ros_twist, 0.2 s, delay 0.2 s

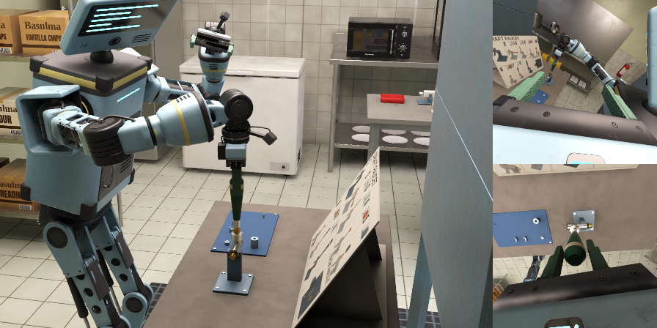R 550 -351 256, 2 0 -100, 20 -98 0, 44. L 337 168 506, 21 -97 -12, -94 -23 25, 110. Base. Camera 875 -1691 823, -21 92 -35, 98 22 1

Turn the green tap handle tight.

right_twist: {linear: {x: 0.000, y: 0.000, z: 0.000}, angular: {x: 0.01, y: 0.00, z: 2.23}}
right_gripper: {position: 0.044}
left_twist: {linear: {x: 0.000, y: 0.000, z: 0.000}, angular: {x: 0.00, y: 0.00, z: 0.00}}
left_gripper: {position: 0.110}
cmd_vel: {linear: {x: 0.000, y: 0.000}, angular: {z: 0.00}}
